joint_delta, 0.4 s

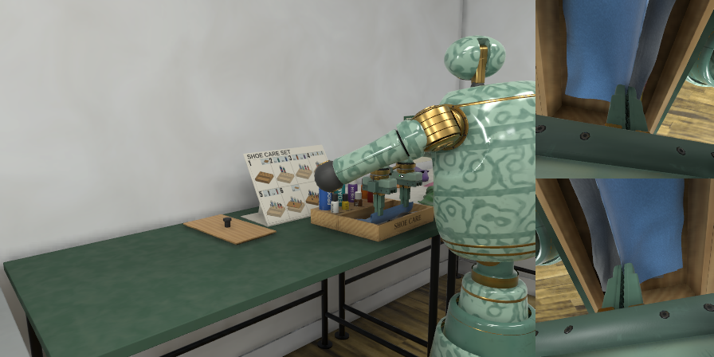R joints 72 29 -82 122 108 -120 40, 364 -81 74, 0 0 -100, 100 0 0, 2. L joints 69 28 -79 122 109 -125 42, 361 80 74, 1 0 -100, -100 0 -1, 2. Torso joints 302. Base. Camera -515 1288 466, 76 -62 -18, -64 -77 -3

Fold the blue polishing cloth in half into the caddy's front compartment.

R463502493514461501513498 L470502487512460509504498
